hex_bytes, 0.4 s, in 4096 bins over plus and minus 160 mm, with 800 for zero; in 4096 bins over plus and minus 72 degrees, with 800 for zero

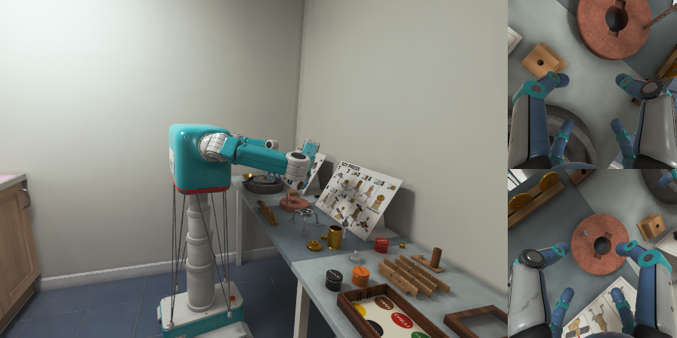R 245 364 1242, -17 93 32, 91 2 42, 79, tips 0 -46 123, 46 0 123, 0 46 123, -46 0 123. L 158 411 1462, 17 93 -32, 15 -35 -92, 80, tips 0 46 123, 46 0 123, 0 -47 123, -46 0 123. Base. Camera 532, 1 23 97, 100 -2 0

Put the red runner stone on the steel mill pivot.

68F987AD685D8D9BD35DB800800800800800800800800800800800800984B10AB672786EA7F5D6800800800800800800800800800800800800800800800
